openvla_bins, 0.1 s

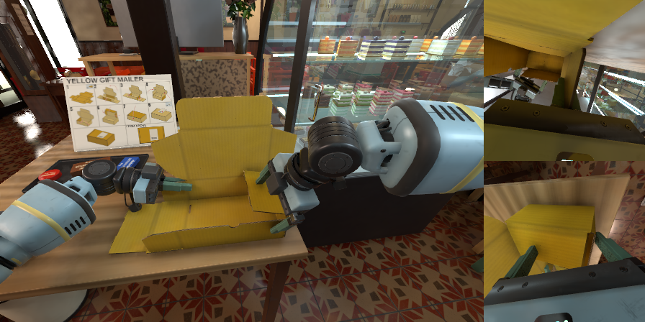R 61 98 435, -36 58 73, 23 82 -53, 110. L -151 69 521, 97 13 23, -12 -58 81, 2. Base. Camera 408, 0 -83 -56

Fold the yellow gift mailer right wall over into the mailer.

123 130 131 118 135 120 254 128 128 128 128 128 128 0 128 128 128
